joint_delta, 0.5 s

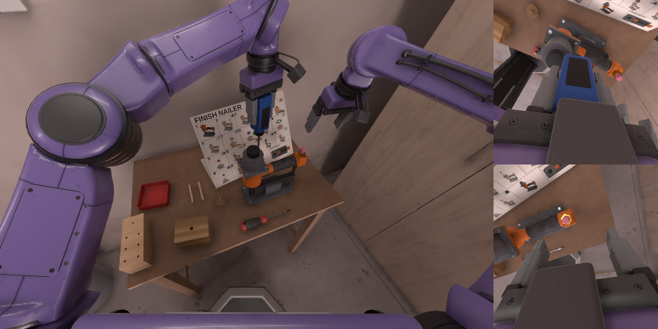R joints 131 48 67 94 -39 -102 63, 551 -228 314, 26 5 -97, 19 -98 0, 84. L joints 125 -4 73 47 86 124 -137, 540 -36 352, 0 -2 -100, 61 -80 2, 46. Torso joints 710. Base. Head 0 49. Camera 126 0 623, 66 0 -75, 0 -100 0

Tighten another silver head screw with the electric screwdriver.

R502501500502500499501500 L508485492474499524493490 B500500500
